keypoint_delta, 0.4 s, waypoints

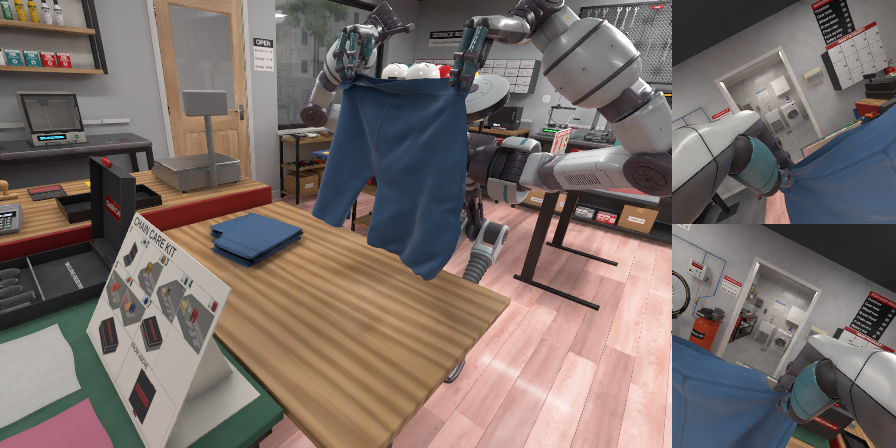R 36 -12 1002, -19 89 -40, -63 -43 -65, 0, tips 19 44 153, 31 63 155, 6 64 154. L 262 -8 778, -39 90 -20, 63 42 65, 0, tips 22 -45 154, 32 -63 155, 5 -58 154. Base. Camera 572, 2 39 92, 100 -5 0

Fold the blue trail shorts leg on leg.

R500499500t505530487i497479491m500492496 L500500500t503468487i497520491m502507496 B500500500
